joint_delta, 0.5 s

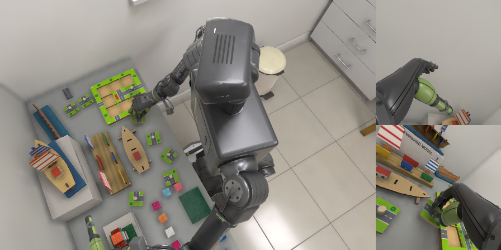R joints -39 49 -11 139 -19 -46 62, 311 -253 70, 32 2 -95, 95 2 32, 8, tips 15 34 124, 24 56 125, 6 59 125, -9 41 60, -21 40 54. L joints 40 28 13 133 45 -85 75, 485 231 512, 59 -76 -28, -81 -53 -26, 96, tips 15 12 123, 21 -106 124, 4 -106 125, -13 -107 122, -28 -104 102. Torso joints 465. Base. Camera 217 274 1136, -10 -37 -93, -97 25 0

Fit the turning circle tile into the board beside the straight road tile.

R597430542469524347535492t501505499i500498499m500498499r499501499l500500500 L501500500500500499500500
